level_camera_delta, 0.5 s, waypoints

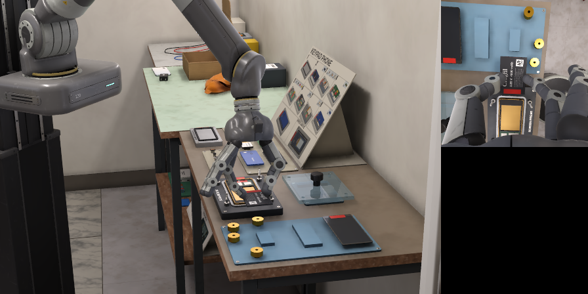R 62 632 1573, 6 94 -33, -99 1 -16, 34, tips 0 -30 176, 30 110 168, 0 28 179, -30 111 168. Camera 1523, -1 32 95, 100 2 0

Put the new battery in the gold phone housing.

R482505620500500501485t500502499i500500500m500496499r500499501
